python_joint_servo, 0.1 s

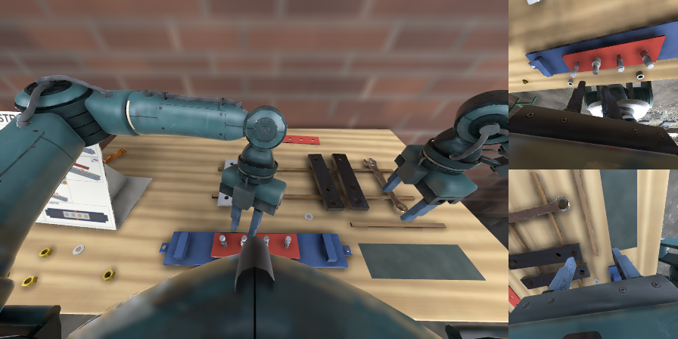R joints 81 82 -73 129 -86 97 -42, 330 -330 127, 0 0 -100, -100 1 0, 68. L joints 95 14 -93 110 117 -96 69, 268 22 122, -37 19 -91, -45 -89 0, 29. Torso joints 377. Base. Head 0 46. Camera 110 0 456, 70 0 -72, 0 -100 0
right.servo_j([1.416, 1.435, -1.281, 2.252, -1.503, 1.687, -0.738])
right.gripper.move(0.068)
left.servo_j([1.654, 0.239, -1.620, 1.916, 2.034, -1.670, 1.211])
left.gripper.move(0.029)
torso.move(0.377)
base.move(0.000, 0.000, 0.000)
head.move(0.002, 0.801)

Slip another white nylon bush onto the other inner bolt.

right.servo_j([1.417, 1.434, -1.280, 2.256, -1.502, 1.689, -0.734])
left.servo_j([1.655, 0.242, -1.620, 1.920, 2.034, -1.669, 1.212])
base.move(-0.003, 0.002, 0.020)
